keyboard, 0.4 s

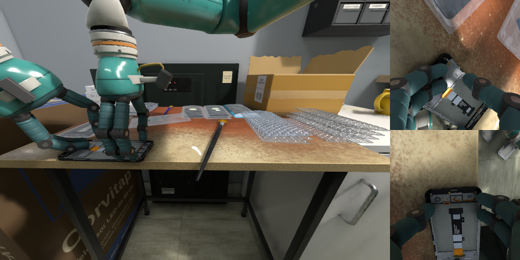R -118 121 229, 1 100 0, -4 0 -100, 53, tips 0 -34 146, 12 35 147, -12 35 147. L -226 115 249, 28 86 42, 61 -50 61, 19, tips 0 19 145, 12 -17 146, -12 -17 146. Camera 143, 0 38 92, 100 0 0

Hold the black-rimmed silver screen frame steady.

R> x15 L> d3 r1 middle 0 -1 1
